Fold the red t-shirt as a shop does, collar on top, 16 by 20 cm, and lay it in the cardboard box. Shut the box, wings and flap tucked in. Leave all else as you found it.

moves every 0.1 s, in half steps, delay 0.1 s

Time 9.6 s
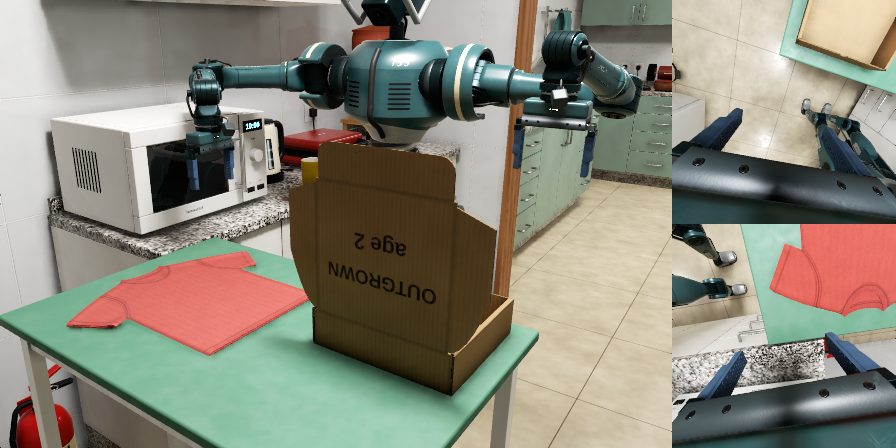C518 R424588596500600500445500416110e411530670 L600563514498600501416498555110e651533564

L505518503502498506500e504520510
L504522505504498507500e502526509
L501526504505500509500e502526509
L498530504506500510500e501524507
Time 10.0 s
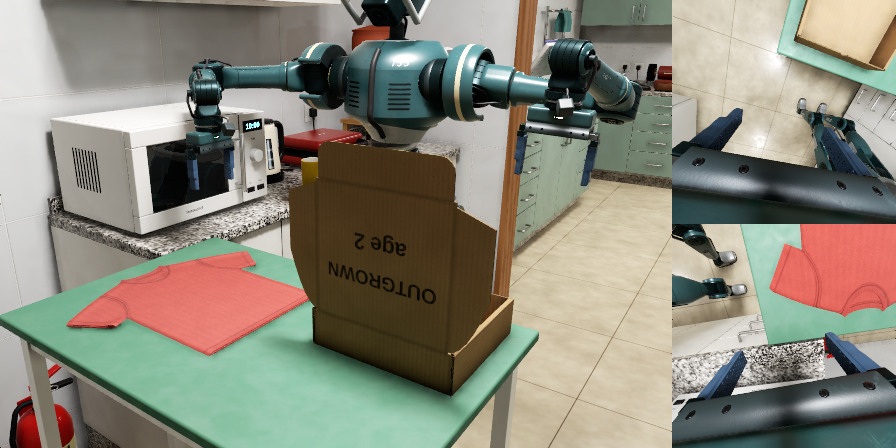C518 R424588596500600500445500416110e411530670 L601568515492600504416491554110e652538566

L494534505506500510500e501532510
L490536506506500513500e497534505
L482540507507502515500e497540508
L474544507507504515500e491544502
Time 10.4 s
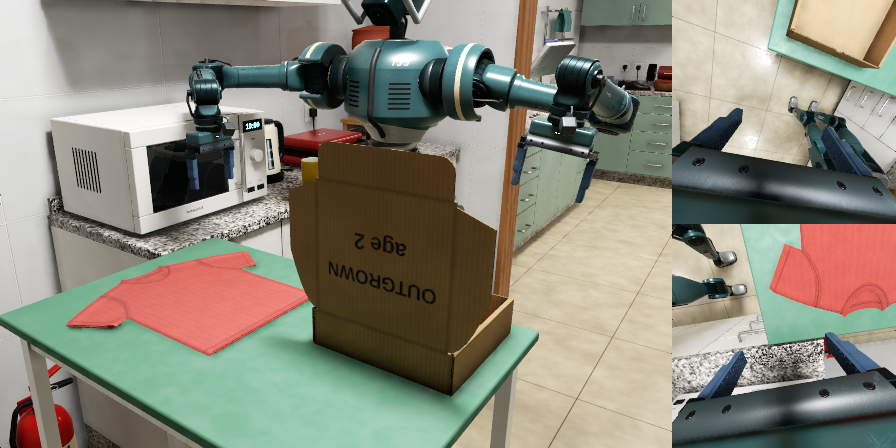C518 R424588596500600500445500416110e411531670 L599575516484598509417482553110e651545568

L464542507507506518500e487544501
L455544510509508519500e483550499
L445544510507512520500e478548493
L433544511507514520500e471550488
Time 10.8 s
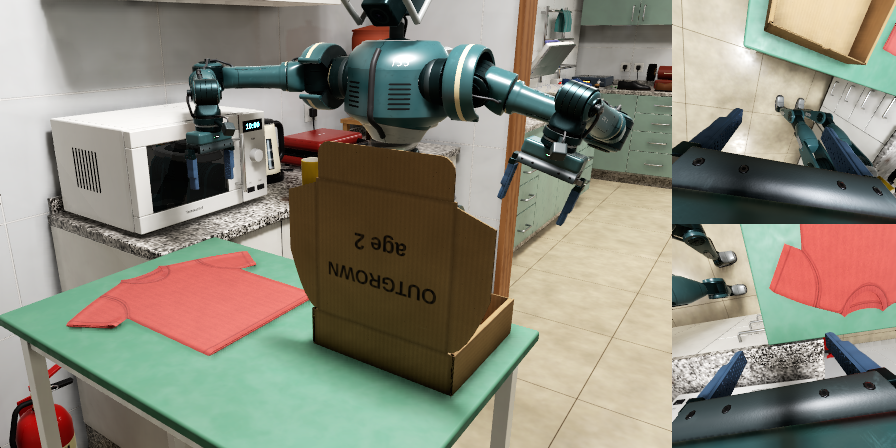C518 R424588596500600500445500416110e411531670 L591584518472595516424468556110e648556567

L423540512507516520500e464552483
L411534514506518522500e459548477
L404528517504522520500e454544474
L395522520503526519500
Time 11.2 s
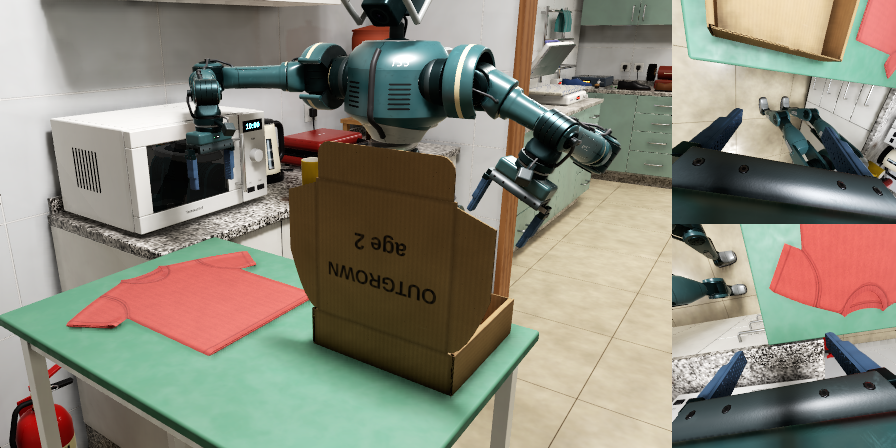C518 R424588596500600500445500416110e411530670 L573592521460588525437454563110e639566562

L388514523501528520500
L385508529500530518500e437530462
L383500533499532517500e436518457
L384494537496534517500e432510456
